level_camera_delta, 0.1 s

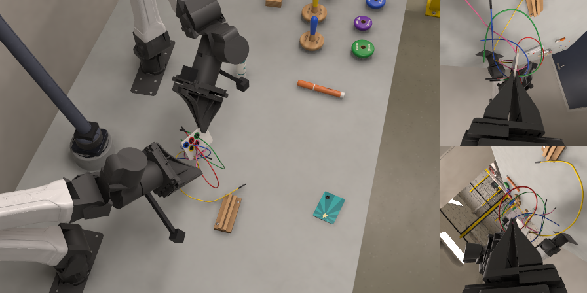R -92 1126 714, 65 34 67, -52 85 7, 1. L -77 1102 815, -33 60 -73, 65 -42 -63, 2. Camera 1278, -3 82 57, 100 4 0

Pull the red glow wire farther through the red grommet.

R499503488497499505499 L501499499499500499498
